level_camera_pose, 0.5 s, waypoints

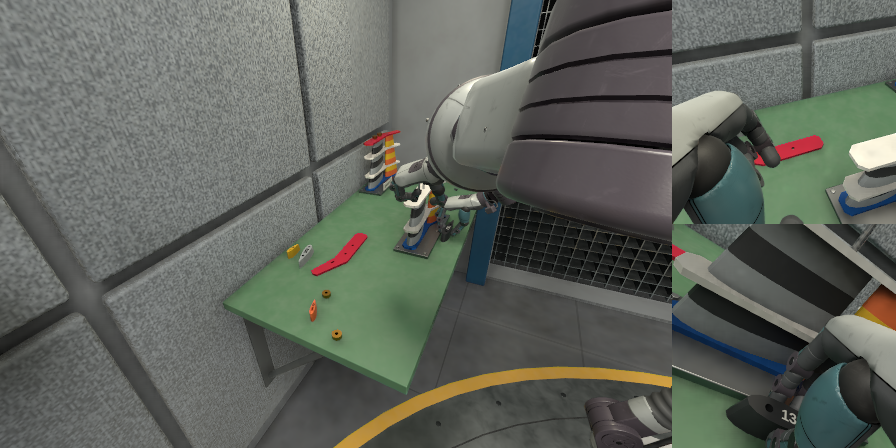R 367 593 966, -17 97 15, -73 -23 65, 20, tips 20 35 153, 34 74 156, 8 76 153. L 192 354 726, 23 90 38, 86 -1 -51, 35, tips 23 -20 139, 23 -96 141, 9 -54 93. Base. Camera 1422, -4 49 87, 100 8 0
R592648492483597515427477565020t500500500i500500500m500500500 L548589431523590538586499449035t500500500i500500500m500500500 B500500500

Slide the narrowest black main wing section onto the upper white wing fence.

R593645491484598515427478565005t506537486i495476490m499485494 L548589432524590538586499449035m500500499
